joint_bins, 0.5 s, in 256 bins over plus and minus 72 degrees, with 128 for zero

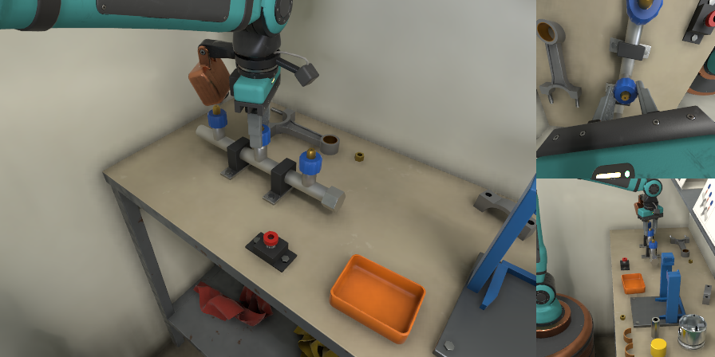R joints 2 -4 112 0 72 -105, 601 -14 105, 0 0 -100, -97 -24 0, 36. Camera 135 -295 478, 65 37 -66, 49 -87 -1

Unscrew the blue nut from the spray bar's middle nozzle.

128 126 123 128 135 129 0
